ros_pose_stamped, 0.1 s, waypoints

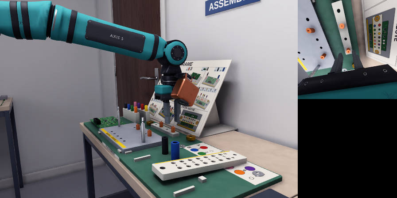R 648 -108 68, -1 0 -100, 100 -6 -1, 28. Camera 178 -729 265, 51 84 -16, 85 -52 -3
pose: {position: {x: 0.6477, y: -0.1083, z: 0.0680}, orientation: {x: -0.729, y: -0.684, z: 0.002, w: 0.002}}
gripper: {position: 0.0285}

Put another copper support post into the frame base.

pose: {position: {x: 0.6509, y: -0.1088, z: 0.0675}, orientation: {x: -0.731, y: -0.683, z: -0.002, w: 0.000}}
